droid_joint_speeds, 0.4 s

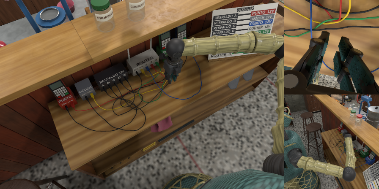R joints 100 56 82 113 -85 -89 63, 680 -254 98, -1 -1 -100, -11 -99 1, 21. Torso joints 523. Base. Camera 293 190 958, 40 -26 -88, -59 -81 -3

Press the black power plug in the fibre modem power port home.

[-0.01, -0.49, 0.02, -0.11, 0.04, 0.05, 0.37, 0.82, -0.004, 0.000, 0.000, -0.002]
